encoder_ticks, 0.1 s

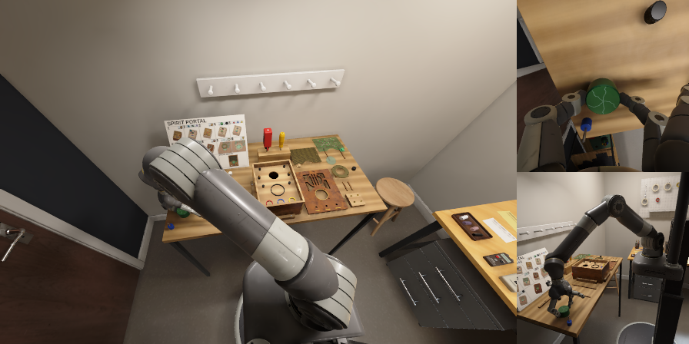R joints -55 51 -8 84 -8 55 133, 464 475 33, 0 -4 -100, -21 -98 4, 52, tips 0 -39 175, 30 126 156, 0 36 178, -30 126 155. Torso joints 859. Base. Head -5 50. Camera 16 150 823, 63 -6 -77, -9 -100 0
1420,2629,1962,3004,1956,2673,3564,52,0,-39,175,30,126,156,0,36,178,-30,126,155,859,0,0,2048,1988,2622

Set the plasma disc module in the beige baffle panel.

1420,2600,1958,3017,1950,2692,3554,37,0,-7,166,30,126,156,0,-9,159,-30,126,155,859,0,0,2048,1987,2622
